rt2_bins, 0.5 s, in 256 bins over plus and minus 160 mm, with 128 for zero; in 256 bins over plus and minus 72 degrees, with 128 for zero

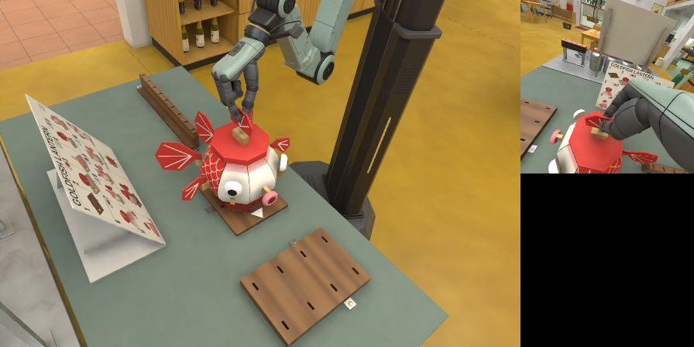R 418 366 1058, -10 32 -94, 93 36 2, 0, tips 20 48 148, 22 66 150, 9 54 76, -13 51 68. Base. Camera 488 1043 1584, -13 -67 -73, -99 12 6

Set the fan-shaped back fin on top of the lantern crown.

0 128 128 125 128 128 128 255 128 128 128 128 128 128 128 128 128 128 128 128 128 128 128
